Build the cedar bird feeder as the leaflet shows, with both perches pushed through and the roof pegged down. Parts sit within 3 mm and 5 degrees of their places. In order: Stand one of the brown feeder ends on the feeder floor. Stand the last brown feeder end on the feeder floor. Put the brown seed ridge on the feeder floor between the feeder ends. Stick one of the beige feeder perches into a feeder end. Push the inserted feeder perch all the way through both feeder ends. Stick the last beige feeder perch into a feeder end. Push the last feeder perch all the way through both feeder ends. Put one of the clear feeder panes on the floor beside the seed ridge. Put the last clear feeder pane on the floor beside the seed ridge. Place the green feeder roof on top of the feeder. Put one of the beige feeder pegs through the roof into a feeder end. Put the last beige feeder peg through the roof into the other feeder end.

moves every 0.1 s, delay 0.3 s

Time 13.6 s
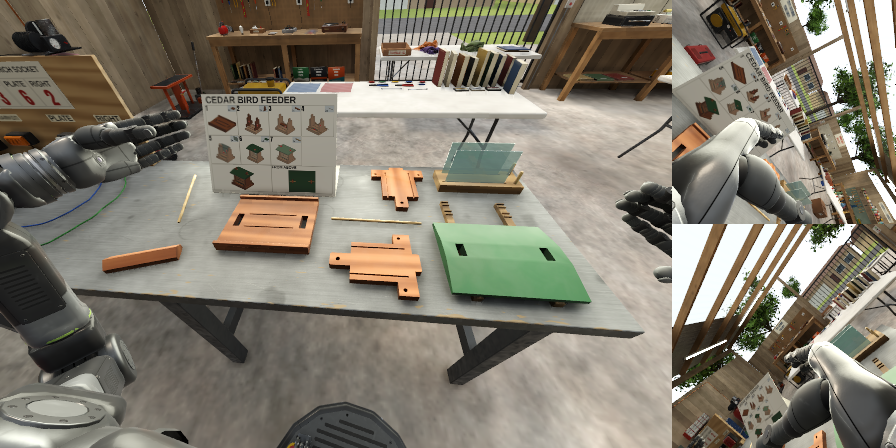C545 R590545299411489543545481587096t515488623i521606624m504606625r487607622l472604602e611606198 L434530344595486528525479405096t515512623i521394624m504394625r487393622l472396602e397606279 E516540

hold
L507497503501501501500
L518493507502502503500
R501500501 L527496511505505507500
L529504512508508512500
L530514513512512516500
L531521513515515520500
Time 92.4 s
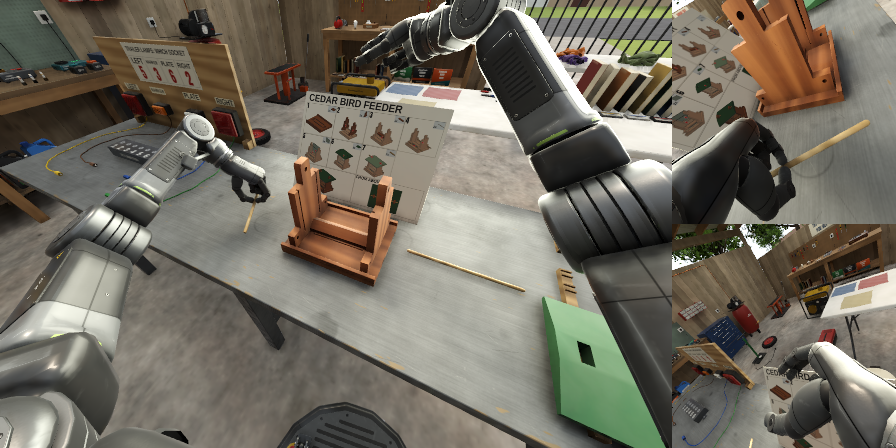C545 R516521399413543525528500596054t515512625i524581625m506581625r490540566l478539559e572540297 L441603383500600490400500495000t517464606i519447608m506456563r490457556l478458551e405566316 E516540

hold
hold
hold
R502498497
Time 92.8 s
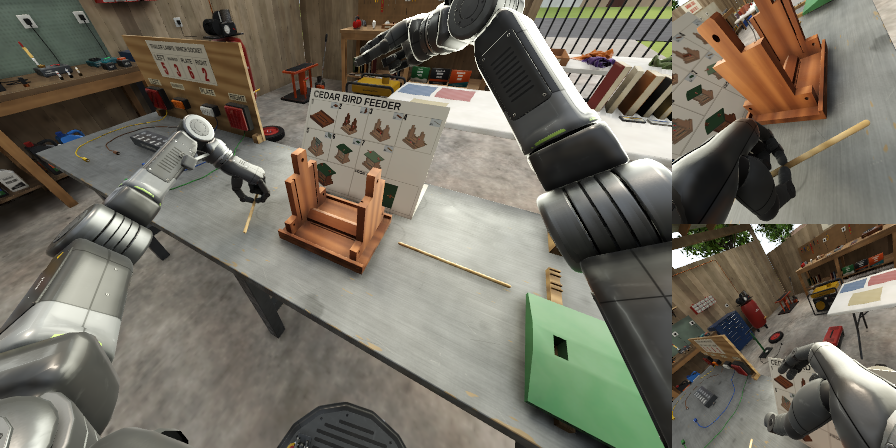C545 R516521399413543526528500596054t515512625i524581625m506581625r490540566l478539559e570540298 L441603384500600490400499495000t517464606i519447608m506456563r490457556l478458551e404566316 E516540

hold
hold
hold
hold
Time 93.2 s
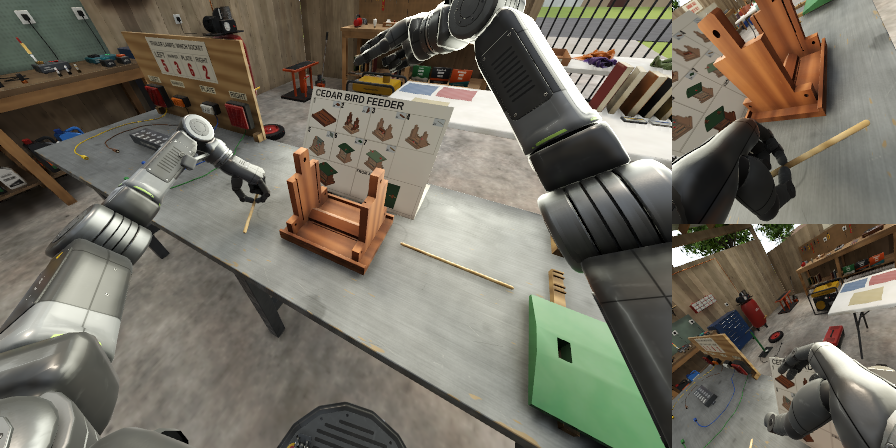C545 R516521399414543525528500596054t515512625i524581625m506581625r490540566l478539559e572540297 L441603383500600490400500495000t517464606i519447608m506456563r490457556l478458551e406565315 E516540

hold
hold
L502498498500494500500
L502497499500488500500
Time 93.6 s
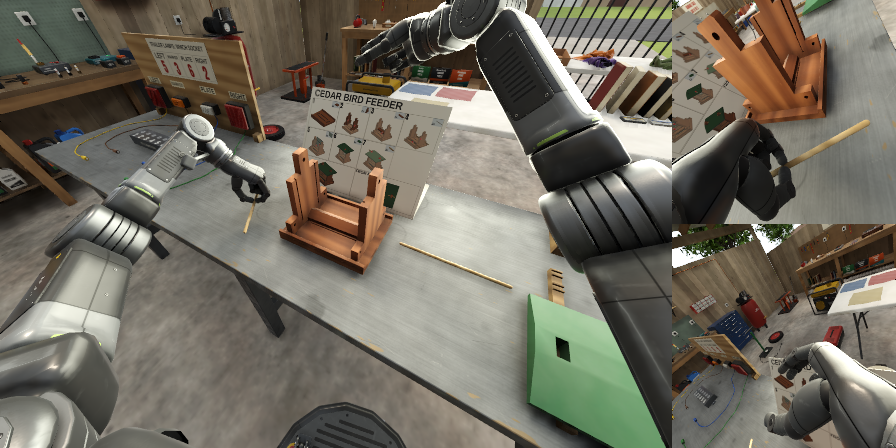C545 R516521399413543525528500596054t515512625i524581625m506581625r490540566l478539559e572540297 L441603383500600490400500495000t517464606i519447608m506456563r490457556l478458551e405565315 E516540

L500497499500483500500
L500497499500482500500
L499498499500481500500
L499498499500481499500
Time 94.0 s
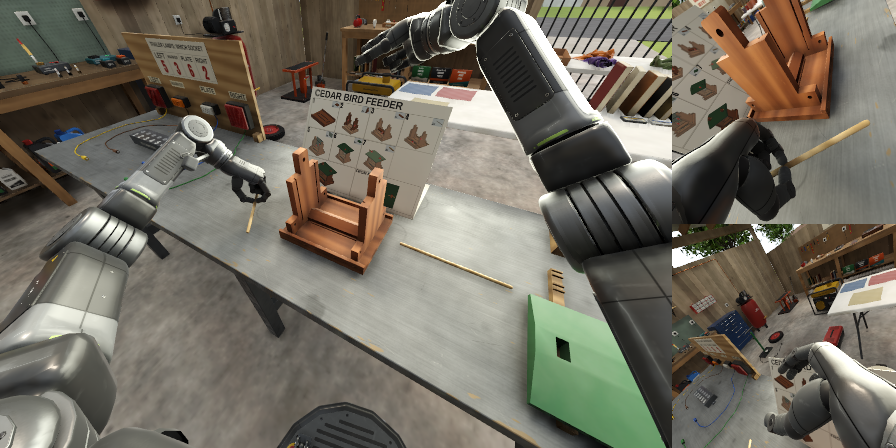C545 R516521399413543526528500596054t515512625i524581625m506581625r490540566l478539559e572540297 L441603383501599490401499487000t517464606i519447608m506456563r490457556l478458551e403566313 E516540

L498498499500481499500
L497498498500480500500
L496499498500481500500
L496500497500481500500
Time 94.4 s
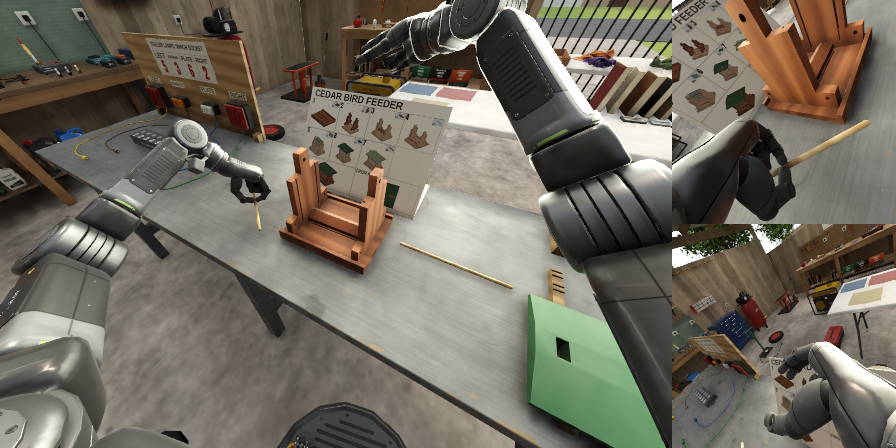C545 R516521399413543525528500596054t515512625i524581625m506581625r490540566l478539559e572540297 L441603383504599490408500462000t517464606i519447608m506456563r490457556l478458551e397567308 E516540

L496502497500481500500
L497502496501481500500
L497503496500481500500
L498503495500481500500e489494489
